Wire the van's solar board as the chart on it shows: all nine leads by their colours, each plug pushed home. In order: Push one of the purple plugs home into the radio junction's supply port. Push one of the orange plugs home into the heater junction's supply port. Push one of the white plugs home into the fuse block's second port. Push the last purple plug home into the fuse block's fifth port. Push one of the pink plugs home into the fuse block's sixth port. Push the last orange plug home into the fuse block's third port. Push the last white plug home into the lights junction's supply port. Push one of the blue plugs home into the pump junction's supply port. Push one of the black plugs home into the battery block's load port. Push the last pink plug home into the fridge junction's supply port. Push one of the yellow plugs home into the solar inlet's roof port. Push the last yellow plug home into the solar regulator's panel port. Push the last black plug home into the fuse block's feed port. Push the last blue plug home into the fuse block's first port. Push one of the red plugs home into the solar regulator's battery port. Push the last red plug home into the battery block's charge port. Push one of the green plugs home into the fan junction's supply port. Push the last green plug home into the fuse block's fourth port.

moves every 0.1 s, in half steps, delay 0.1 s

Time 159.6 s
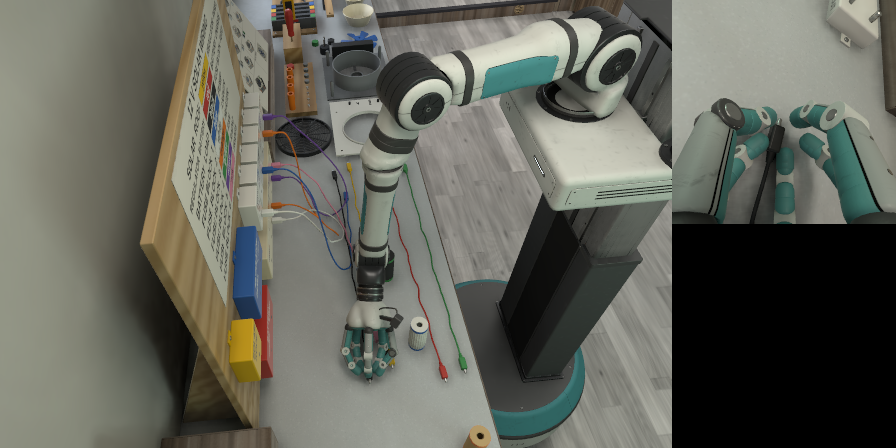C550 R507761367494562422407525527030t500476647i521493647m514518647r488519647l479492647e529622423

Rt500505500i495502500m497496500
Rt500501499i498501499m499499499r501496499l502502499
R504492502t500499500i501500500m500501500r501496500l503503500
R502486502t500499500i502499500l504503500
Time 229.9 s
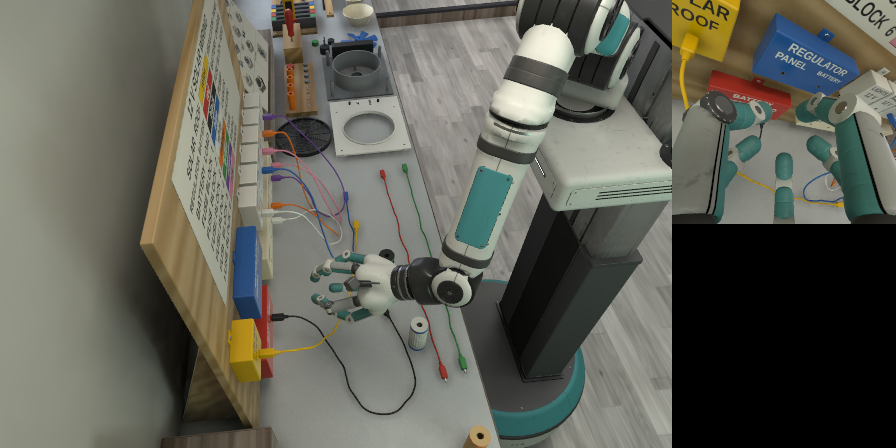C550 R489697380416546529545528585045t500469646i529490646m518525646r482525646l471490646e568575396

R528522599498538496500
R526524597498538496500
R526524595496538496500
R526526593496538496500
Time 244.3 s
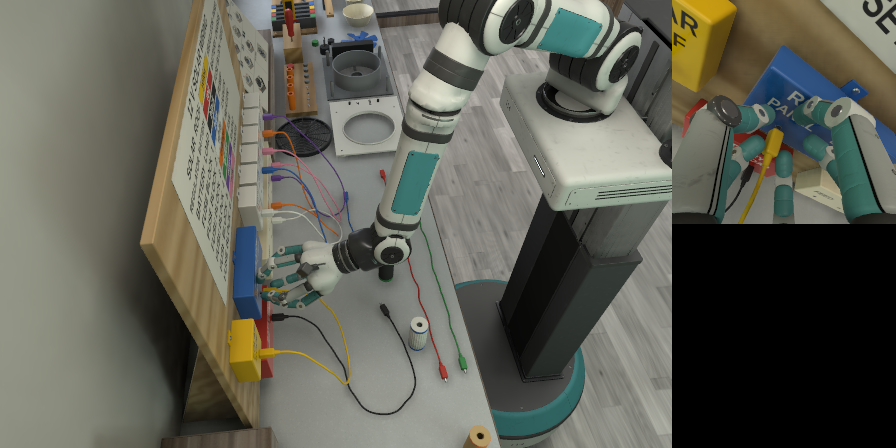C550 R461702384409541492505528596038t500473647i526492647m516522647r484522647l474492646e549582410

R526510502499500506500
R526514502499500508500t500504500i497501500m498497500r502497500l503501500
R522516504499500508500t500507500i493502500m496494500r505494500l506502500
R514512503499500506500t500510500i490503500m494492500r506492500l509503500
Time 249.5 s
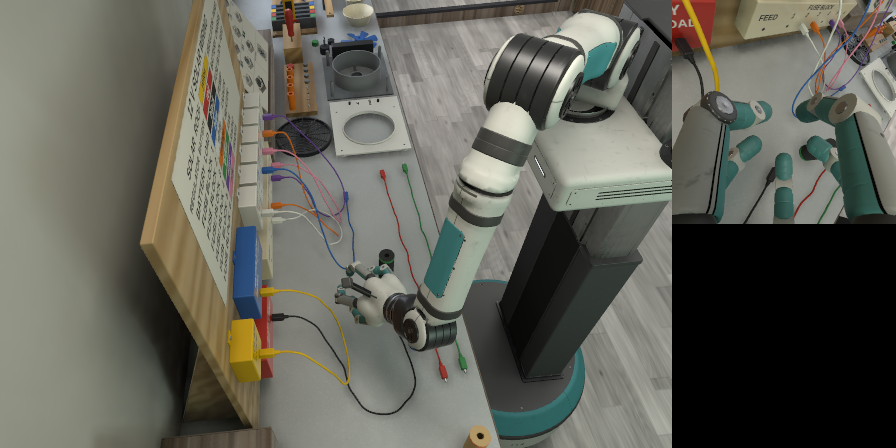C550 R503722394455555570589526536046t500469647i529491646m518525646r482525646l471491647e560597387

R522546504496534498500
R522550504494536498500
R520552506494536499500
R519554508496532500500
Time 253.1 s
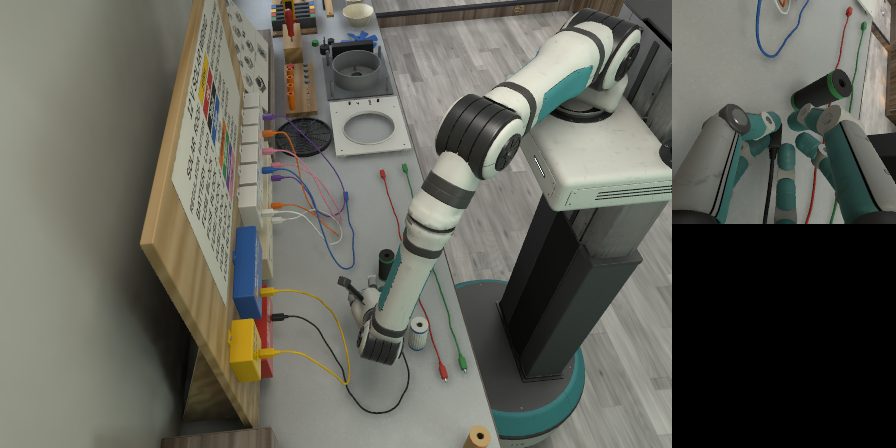C550 R512746405499562579597518487022t500481647i518494647m511516646r491517648l480491649e549619392

R496486502l504507497
Rr498493497l504508497
Rr497493497l504508496
Rl504509496
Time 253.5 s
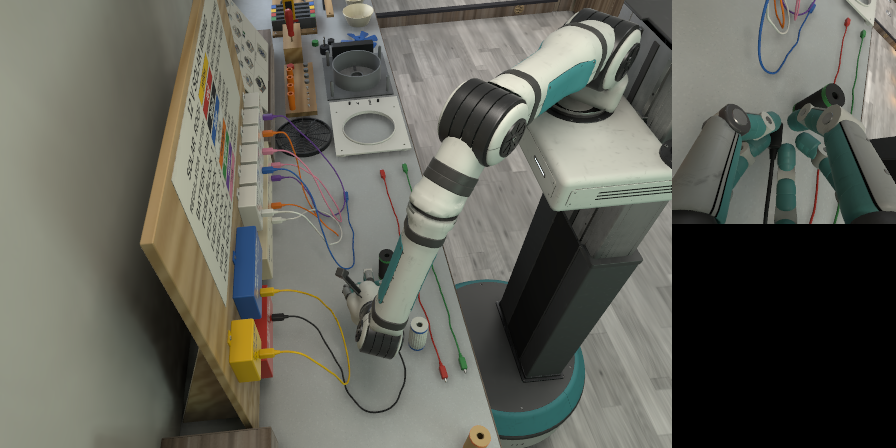C550 R509741405495561579596524487022t500481647i518494647m511516646r491516647l481492648e549614392

Rr497492498
Rr497491498l504509496
Rr497491498l504510497
hold
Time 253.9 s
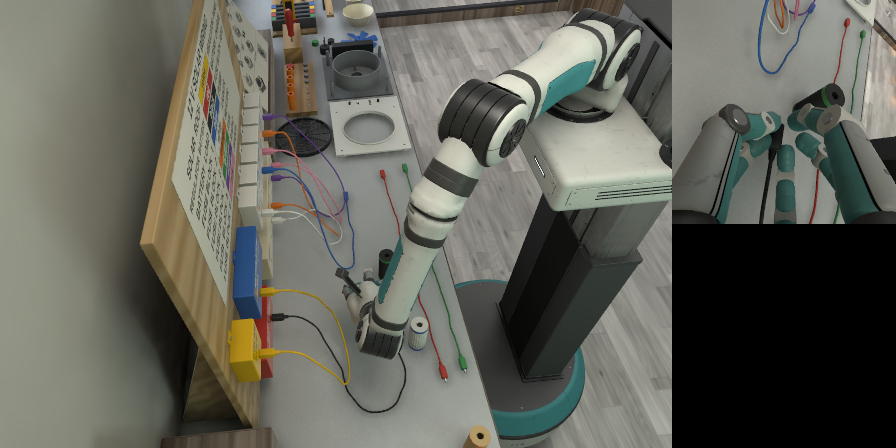C550 R509741405495561579596524487023t500481647i518494647m511516646r490517647l482492647e549615392

Rr498490497
Rl504511497
R502496502498498500500r498489496l504511496
R507480507498488500500
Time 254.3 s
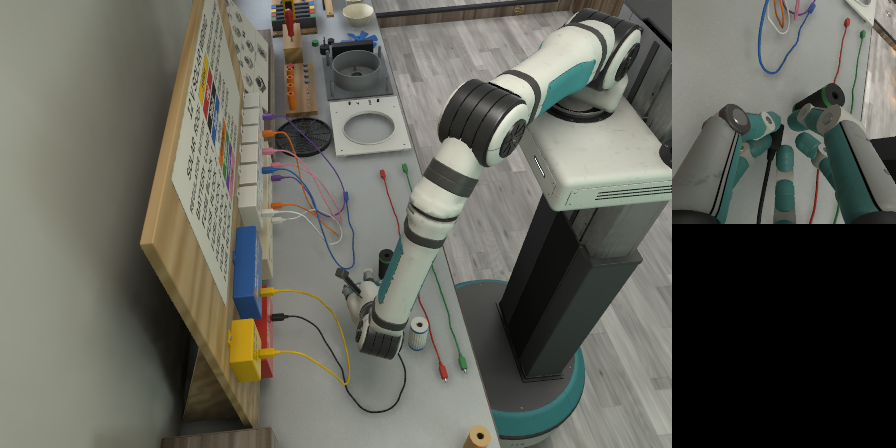C550 R509741405495561579596524487023t500481647i518494647m511516646r489517647l482492647e549615392

R511462515500478500500l504512496
R510454525500470502500r499488496
R509456535500466502500
R504462543500464500500r499487495l504512496
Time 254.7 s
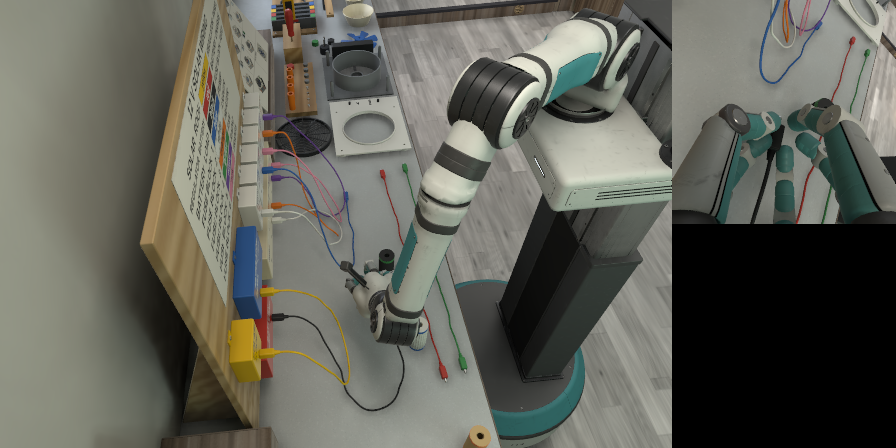C550 R510735408483562577597524501023t500481647i518494647m511516646r488517647l482493647e552604392

R498468546500462500500l504513496
R496474550500462500500
R494478552500464500500r499486495
R490482553500464500500
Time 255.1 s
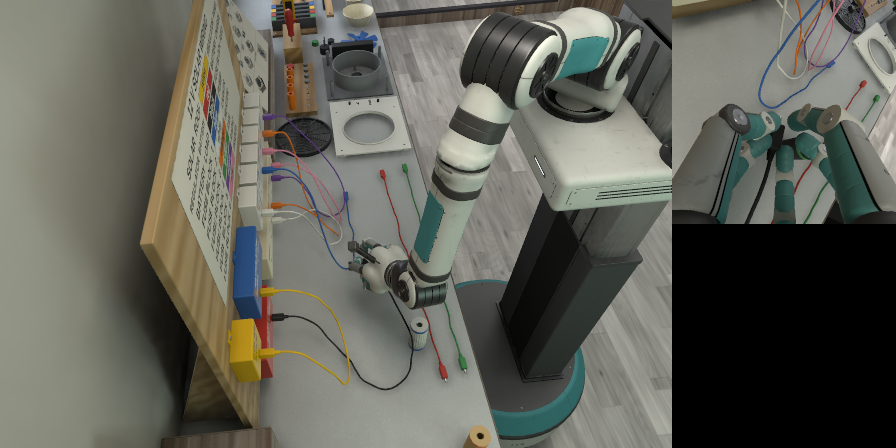C550 R509728417462562569593524529023t500481647i518494647m511516646r488517647l482493647e554591396

R486486553500464502500l504514496
R480490550500462502500r499485494
R474494546500462500500r500485494l504514495
R467500539502462500500
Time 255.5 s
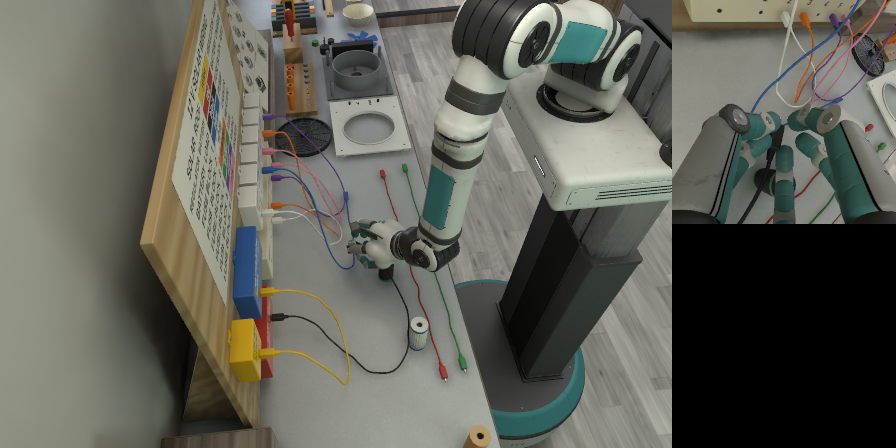C550 R505725428444562555581525554023t500481647i518494647m511516646r488517647l481493647e551585403

R457508531500462502500l505515495
R452516520500464500500r500484494
R451520512500464500500l505515495
R447522506500462502500
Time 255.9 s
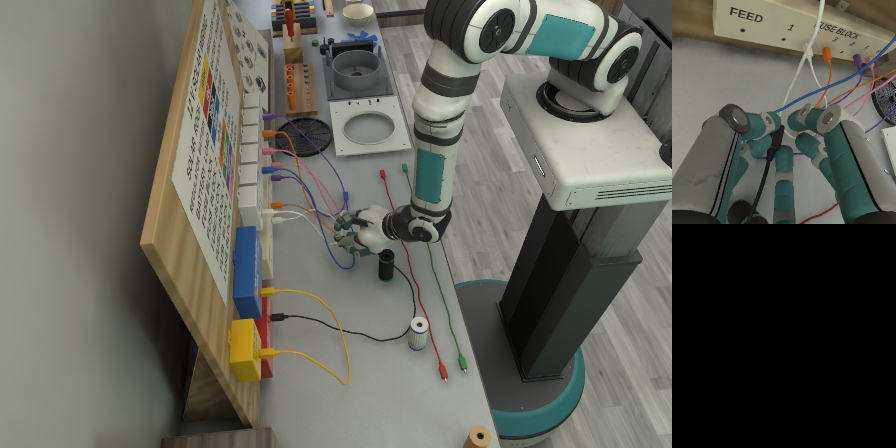C550 R495727434431562538563524574023t500481647i518494647m511516646r488517647l481493647e543586413

R444524501498462502500r500483493l505516494
R442528499498462500500
R440528497500462500500r501483493
R440526497500464500500l506516494
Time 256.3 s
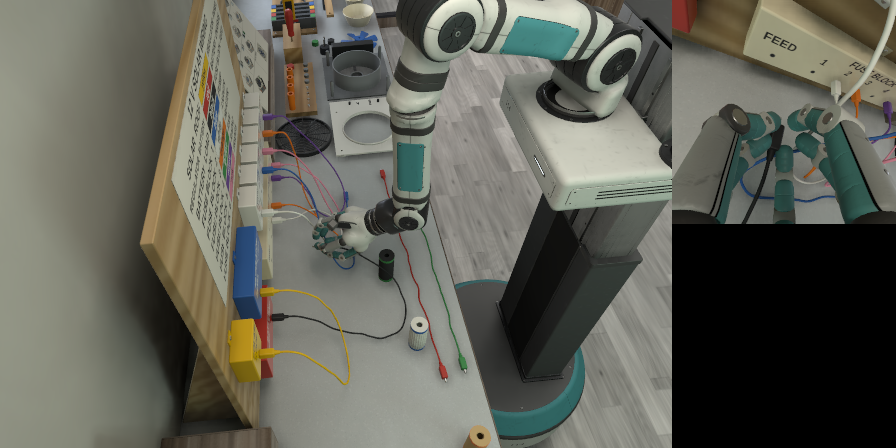C550 R483733434423562517539524589023t500481647i518494647m511516646r488517647l481493647e535592425

R442526497498466500500l506517494
R450520498498472502500r501482492
R462514501500478502500
R478506500500488500500
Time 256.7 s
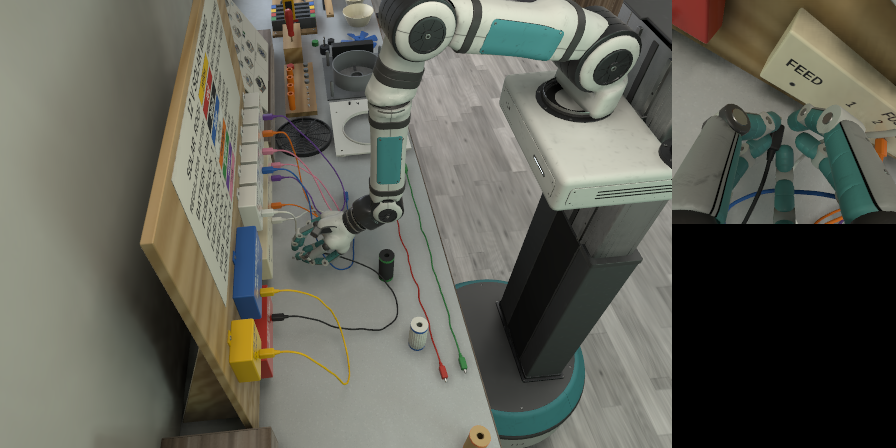C550 R470739432421562498517524596023t500481647i518494647m511516646r489517647l481493647e530599436

R494500501l506518494
hold
R502498502
Rr501481492l507518493
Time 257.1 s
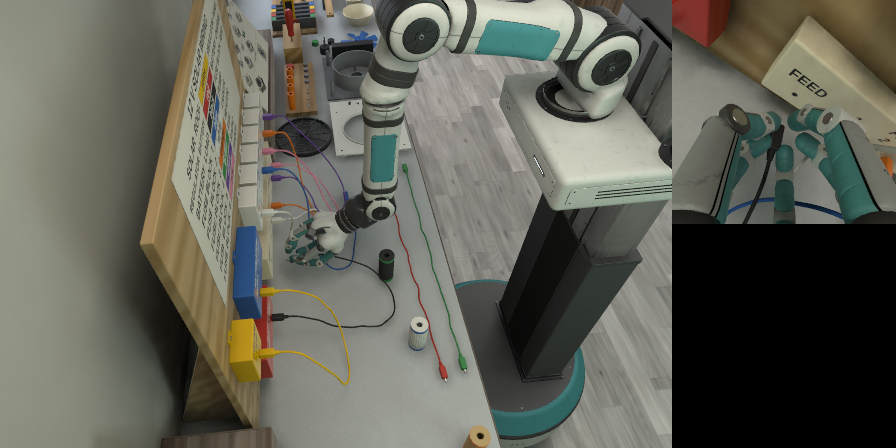C550 R467740432422562494511524596023t500481647i518494647m511516646r489517647l481493647e529600438

hold
hold
R488498501500512500500r501481491l507519493
R476498502500524500500
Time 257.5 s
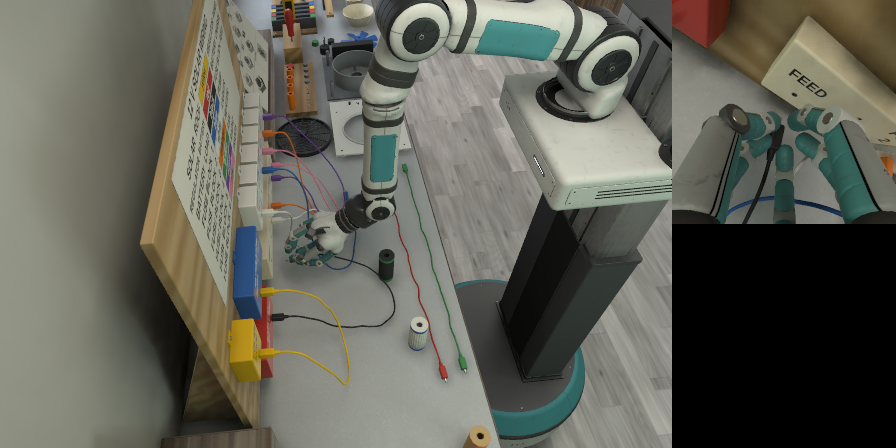C550 R467740432422562494512524596022t500481647i518494647m511516646r489516647l481493647e529600438

R474498500500518502500l507519492
R476498498r500480491
R480498500500502500500l507520492
R484498503
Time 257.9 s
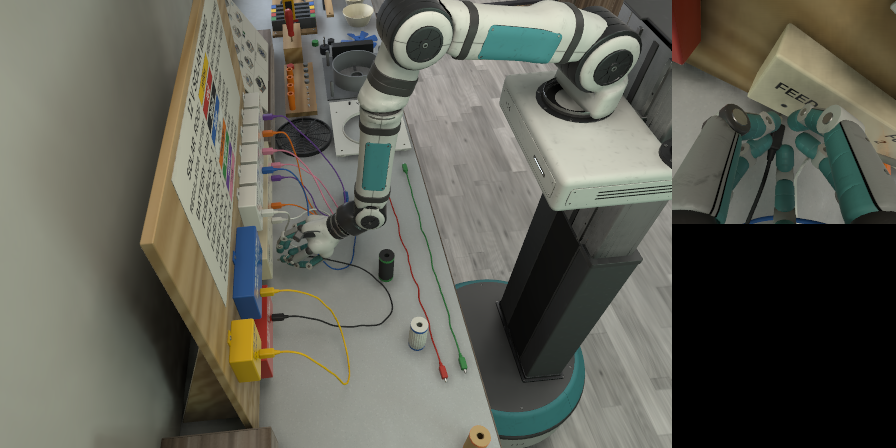C550 R461740432421561503522524594022t500481647i518494647m511516646r489516647l482493647e529601435

R490498501
R492496501
R494496499
R494498499r499479491
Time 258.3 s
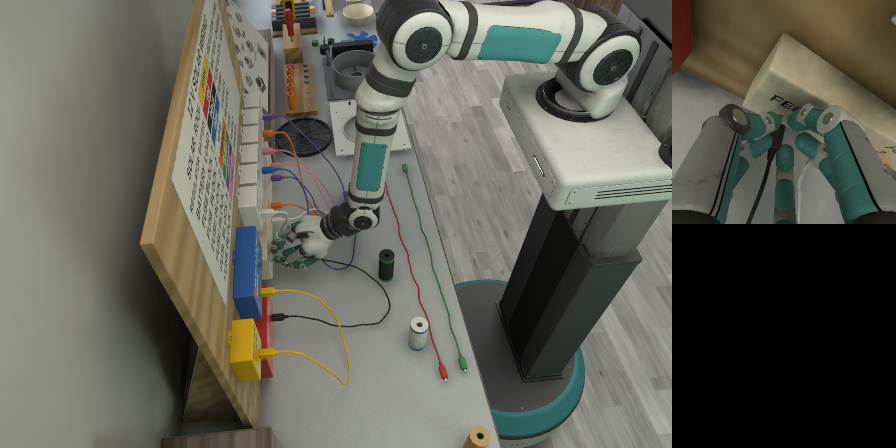C550 R458740432421562503523524594022t500481647i518494647m511516646r489516647l482493647e529602435

R494498499500498504500m500499500l507520492
R494498499499496508500
R494498499500492518500r499479490l507521491
R494498501500488526500
